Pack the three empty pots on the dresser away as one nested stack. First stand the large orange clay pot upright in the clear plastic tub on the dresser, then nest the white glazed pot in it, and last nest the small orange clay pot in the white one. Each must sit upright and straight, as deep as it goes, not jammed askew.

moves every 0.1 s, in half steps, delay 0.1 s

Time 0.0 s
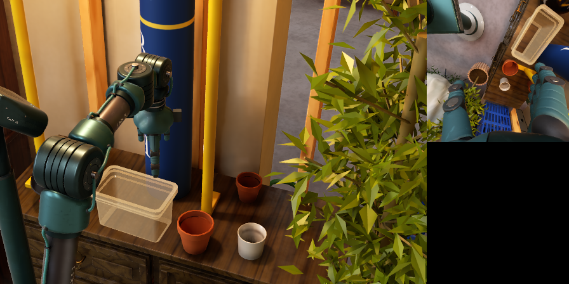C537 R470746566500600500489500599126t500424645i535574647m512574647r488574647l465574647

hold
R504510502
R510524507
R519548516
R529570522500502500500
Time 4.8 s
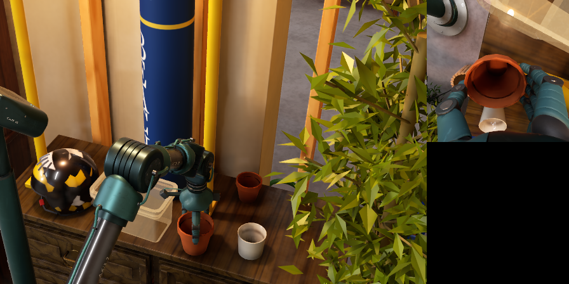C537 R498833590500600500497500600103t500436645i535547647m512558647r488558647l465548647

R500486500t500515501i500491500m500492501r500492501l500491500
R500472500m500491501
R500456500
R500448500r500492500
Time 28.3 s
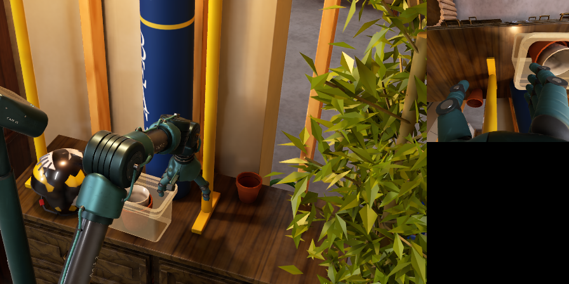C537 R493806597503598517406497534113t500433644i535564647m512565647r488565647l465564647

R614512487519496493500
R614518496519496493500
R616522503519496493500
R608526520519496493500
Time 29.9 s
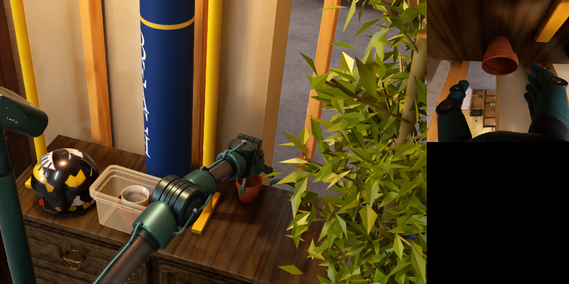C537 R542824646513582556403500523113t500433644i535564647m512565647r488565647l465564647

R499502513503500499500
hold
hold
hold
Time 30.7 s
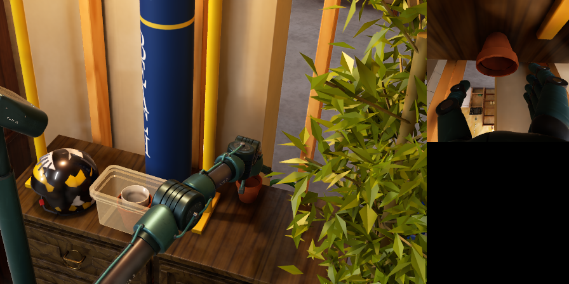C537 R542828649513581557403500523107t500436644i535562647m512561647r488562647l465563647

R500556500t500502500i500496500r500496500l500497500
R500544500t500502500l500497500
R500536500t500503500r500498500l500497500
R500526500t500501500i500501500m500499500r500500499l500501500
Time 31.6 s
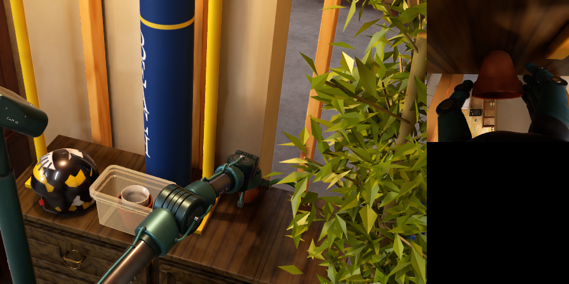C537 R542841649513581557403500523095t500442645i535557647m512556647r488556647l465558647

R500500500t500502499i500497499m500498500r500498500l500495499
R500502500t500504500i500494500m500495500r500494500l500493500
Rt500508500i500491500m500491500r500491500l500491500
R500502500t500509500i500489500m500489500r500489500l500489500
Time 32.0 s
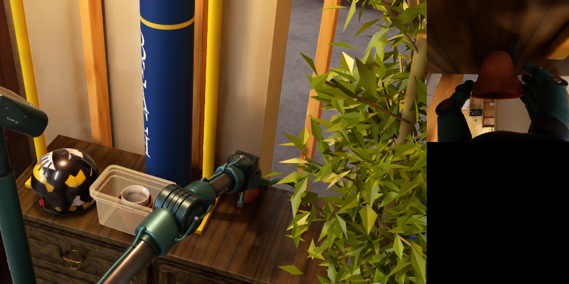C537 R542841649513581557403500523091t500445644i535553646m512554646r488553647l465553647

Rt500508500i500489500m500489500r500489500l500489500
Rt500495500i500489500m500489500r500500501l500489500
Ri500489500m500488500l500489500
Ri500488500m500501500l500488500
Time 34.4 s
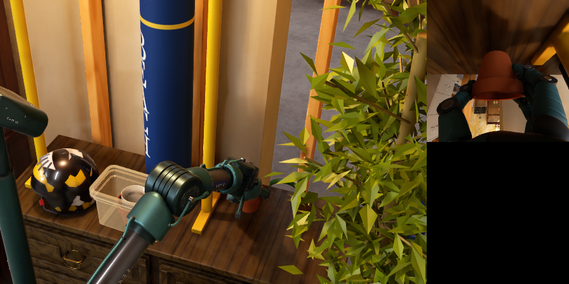C537 R540831623516580558404500527076t500451644i535532646m512541647r488549647l465535647

R454508399499508502500
R443512405499508502500
R426516417497506501500
R419516429497506501500
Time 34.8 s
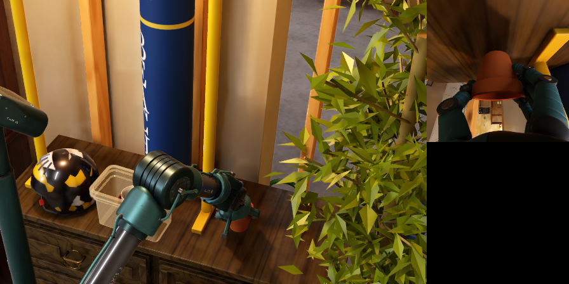C537 R530833602518580557405499532076t500451644i535532646m512541647r488549647l465535647

R415516445
R426516459499504502500
R445522476
R464528488
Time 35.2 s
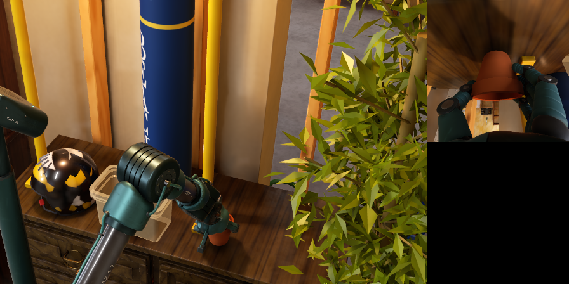C537 R514837592520581556406499535076t500451644i535532646m512541647r488549647l465535647

R485526495
R495522497
R498514499
hold
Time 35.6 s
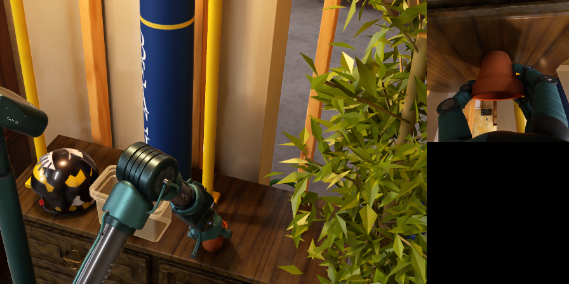C537 R511842591520581555406499535076t500451644i535532646m512541647r488549647l465535647

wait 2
Rt500507500i500498500m500494500r500496500l500496500
R500500500t500499500i500499500m500499500r500500501l500499500
Ri500501500m500501500r500501500l500501500
R502500501498500499500
R502496501488500503500t500500501i500501500m500501500r500501500l500501500
R501490503474500508500t500499500i500502500m500501500r500501500l500501500
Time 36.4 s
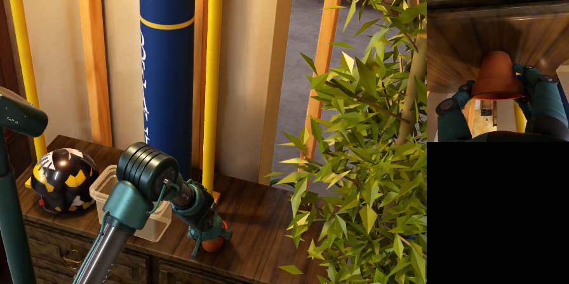C537 R511842591519581555406499535079t500448644i535534646m512542647r488550647l465537647

R501486503468500512500t500496500i500505500m500505500r500505500l500506500
R502488501465500513500t500492500i500512500m500511500r500508500l500513500
R502490501465500513500t500489500i500518500m500515499r500510500l500518500
R501490503465500513500t500492500i500518500m500513499
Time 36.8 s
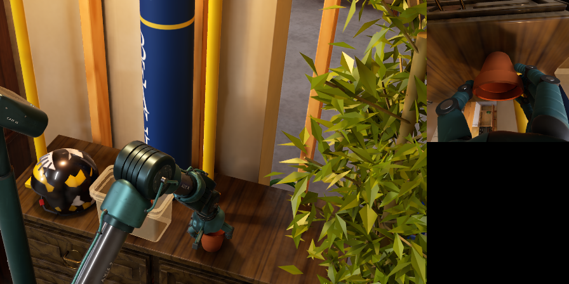C537 R511840591513592538406499535087t500445644i535539646m512548647r488555647l465543647

R501490503465500513500t500497500m500505499r500503499
R501492503465500513500t500501500r500500499
R501492503466500511500t500502500m500498500r500498500
R499492502469500510500r500498500
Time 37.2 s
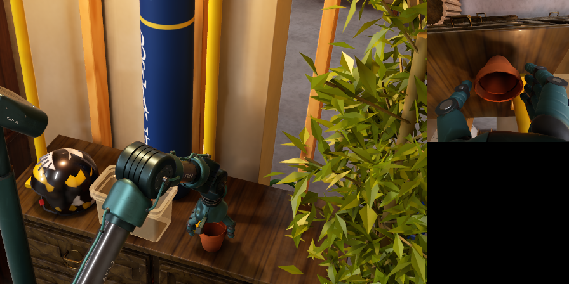C537 R511838591505599515406499535100t500440644i535556646m512558646r488560646l465556647

R500494500480500506500r500497500
R500496500r500497500
hold
hold
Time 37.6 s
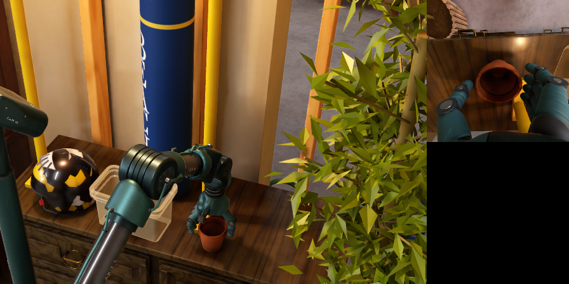C537 R511837591500600500406500535097t500441644i535556646m512557646r488558646l465556647

hold
R500502500t500503500i500496500m500496500r500496500l500498499
R500504500t500506500i500492500m500492500r500492500l500494499
Rt500510500i500490500m500489500r500490500l500491500
Rt500510500i500489500m500489500r500489500l500490500
Rt500508500i500489500m500489500r500501500l500489500
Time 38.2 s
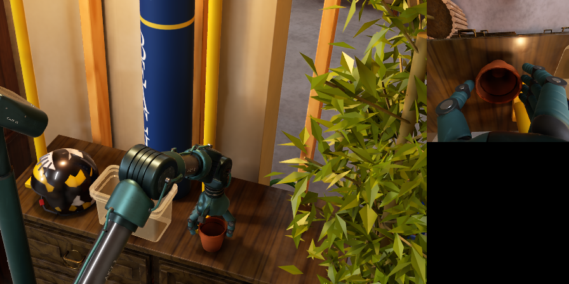C537 R511837591500600500406500535089t500444644i535551646m512552646r488552646l465552646

Rt500495500i500488500m500494500l500489500
Ri500488500m500500501r500502500l500489500
Ri500488500m500501500l500488500
Ri500490500l500488500
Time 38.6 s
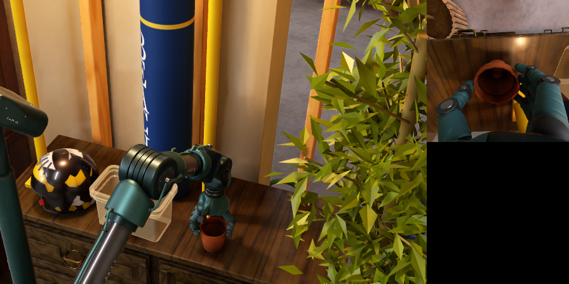C537 R511837591501600500406501535084t500445644i535536646m512544647r488550646l465538646

Rt500510500i500501500m500497500r500497500l500501500
Rt500516500i500502500m500494500r500495501l500502500
Rt500521499i500501499m500493500r500493500l500500499
R500492500t500516500m500493500l500495499
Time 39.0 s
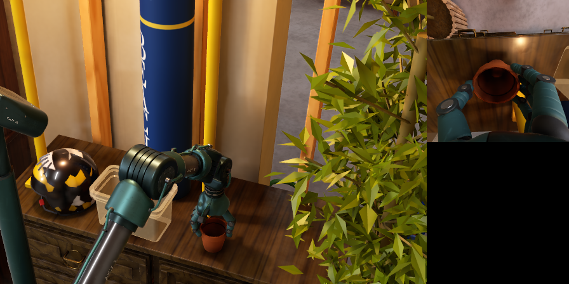C537 R511837591500600500406500535080t500447645i535531646m512544647r488548647l465534647

R500480500t500515500i500496500m500489500r500493500l500491499
R500462500i500496500
R500452500m500488499
R500450500
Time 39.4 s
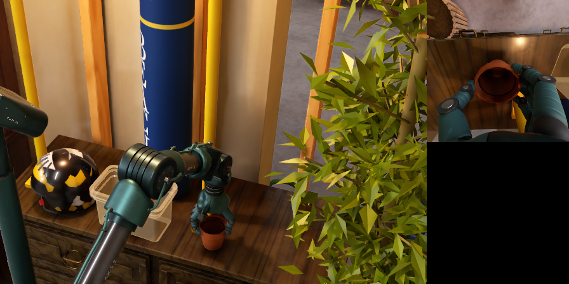C537 R511834591500600500406500535078t500449644i535531646m512545647r488547647l465533647

R502460501
R500480500
R500492500
hold
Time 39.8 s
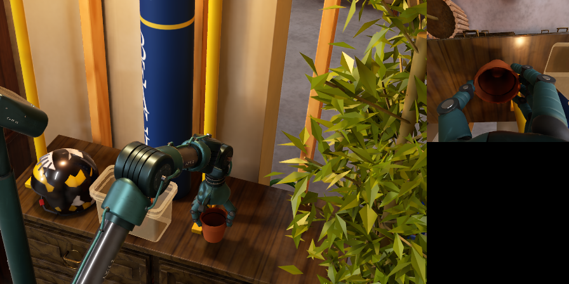C537 R511826591500600500406500535078t500449644i535530646m512544647r488547647l465533647

hold
R491484500
R479468501
R464442501
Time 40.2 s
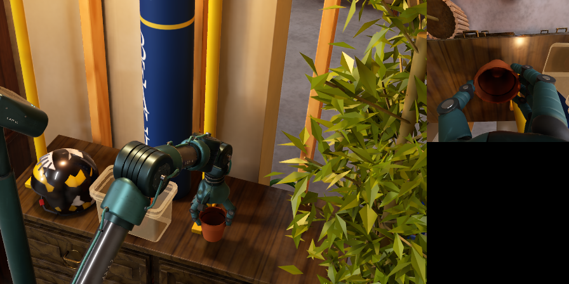C537 R510824591500600500406500535078t500449644i535530646m512544647r488547647l465533647

R453426500
R444412502499502502500
R438410506
R435410512
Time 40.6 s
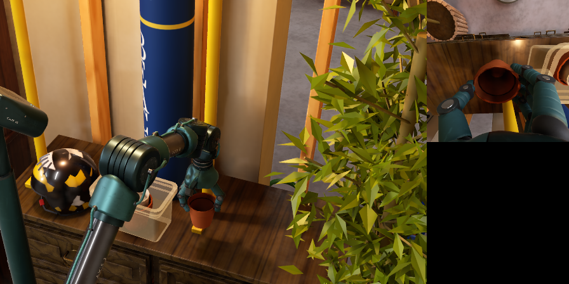C537 R500809591500600500406500535078t500449644i535530646m512544647r488547647l465533647

R431414516
R426428525502502501500
R420444535
R412466543
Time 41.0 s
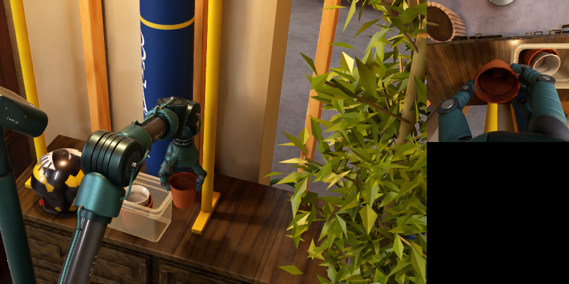C537 R486793595500600501407500536078t500449644i535530646m512544647r488547647l465533647

R404484545
R399500546499502502500
R402506545
R405512544
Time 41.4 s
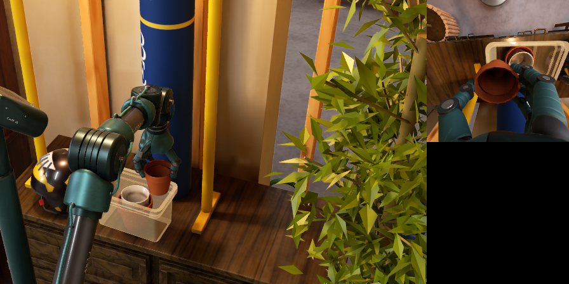C537 R466790604499600500407499537078t500449644i535530646m512544647r488547647l465533647

R413512539
R434510529
R456508519
R480502510
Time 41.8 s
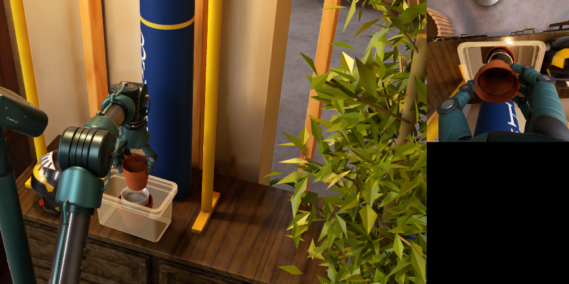C537 R450793611499600500407499537078t500449644i535530646m512544647r488547647l465533647

hold
hold
hold
R500500500
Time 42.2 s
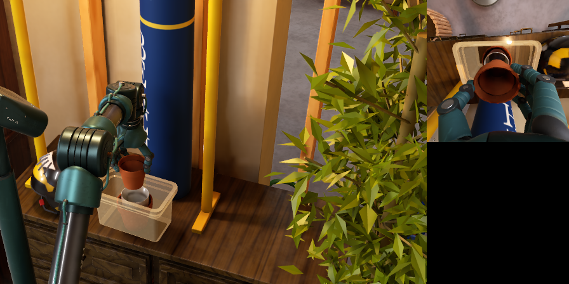C537 R448793612499600500407499537078t500449644i535530646m512544647r488547647l465533647

R500502500
R500514500500494500500
R501530498500486500500
R501546498500476500500
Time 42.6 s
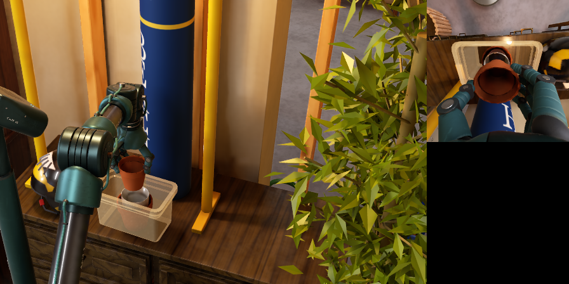C537 R448795612499600500406499535078t500449644i535530646m512544647r488547647l465533647

R501554498500470500500
R500562500500466500500
R500564500501468498500
R500562500501478498500
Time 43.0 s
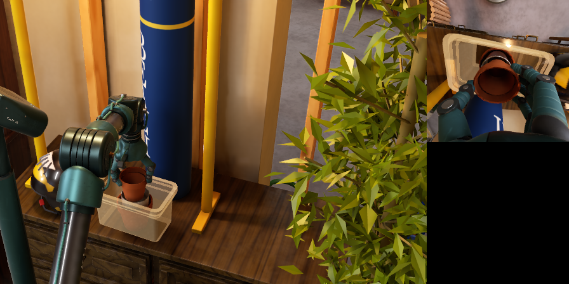C537 R448807612499600500401499514078t500449644i535530646m512544647r488547647l465533647

R500554500500490500500
R500540500
R500526500
R498514499
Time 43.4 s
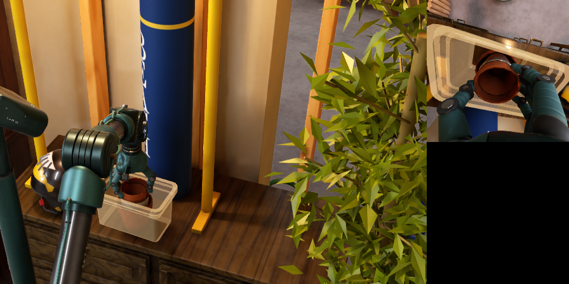C537 R448817612499600500400499507078t500449644i535530646m512544647r488547647l465533647

hold
R500502500
hold
hold
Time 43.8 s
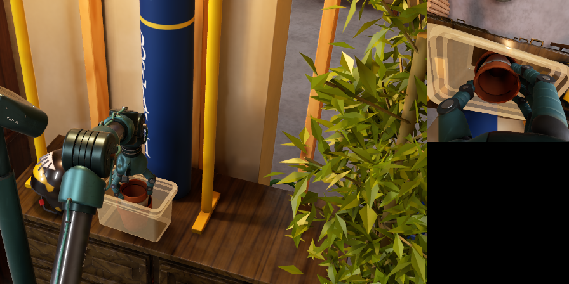C537 R448818612499600500400499507078t500449644i535530646m512544647r488547647l465533647

R500506500
R500512500
R500516500
R500512500
R500508500
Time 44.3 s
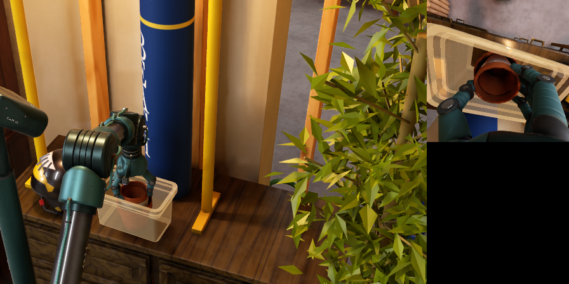C537 R448820612499600500400499507078t500449644i535530646m512544647r488547647l465533647

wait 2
R500504500t500508500i500499500m500495500r500497500l500497499
R500502500t500499500i500500501m500500501r500500501l500499500
R500500500i500501500m500501500r500501500l500501500
hold
Rt500499500i500501500m500501500r500501500l500501500
R500498500i500502500m500501500r500501500l500501500
R500486500t500495500i500506500m500505500r500505500l500506500
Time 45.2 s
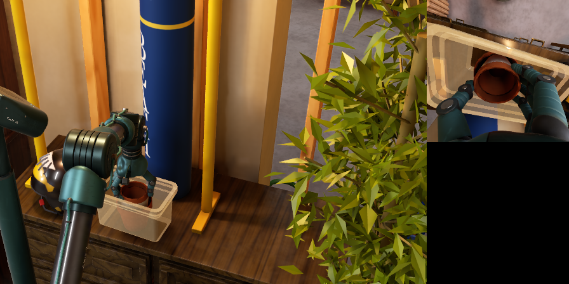C537 R448820612499600500400499507082t500447644i535531647m512546647r488549647l465534647

R500468500t500492500i500514500m500508500r500508500l500514500
R500440500t500490500i500518500m500510500r500511500l500519500
R500420500t500493500i500518500l500517500
R500406500t500497500i500514500m500503500r500503500
